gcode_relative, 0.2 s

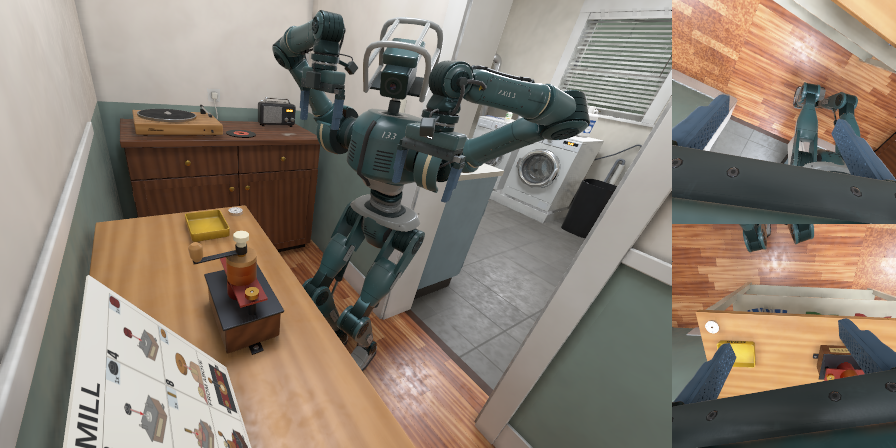R 351 -20 384, 0 0 -100, 0 100 0, 110. L 357 312 316, 0 0 -100, 0 -100 0, 110. Base. Camera 949 577 529, -68 -56 -47, -68 72 13

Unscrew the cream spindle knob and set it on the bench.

M100 (base) 13.1 30.9 1.2
